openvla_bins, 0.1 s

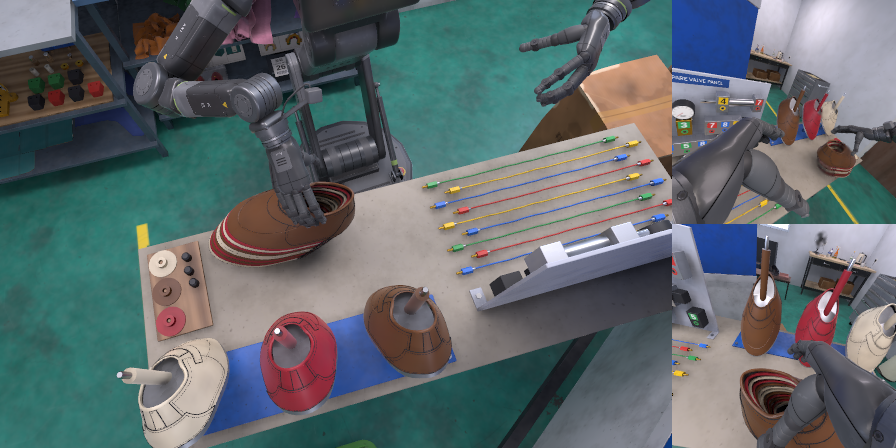R -36 -69 846, 43 33 84, 7 92 -39, 96, tips 15 -22 118, 21 116 118, 4 116 119, -12 117 115, -28 114 95. L 377 -294 776, -83 30 47, -7 -89 45, 96, tips 16 12 123, 21 -102 125, 3 -106 126, -13 -107 122, -27 -102 104. Base. Camera 993, -2 -38 -92

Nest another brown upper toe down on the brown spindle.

130 131 137 128 128 128 255 128 128 128 128 128 128 128 128 128 128 128 128 128 128 128 128 128 128 128 128 128 255 128 128 128 128 128 128 128 128 128 128 128 128 128 128 128 128 128 128
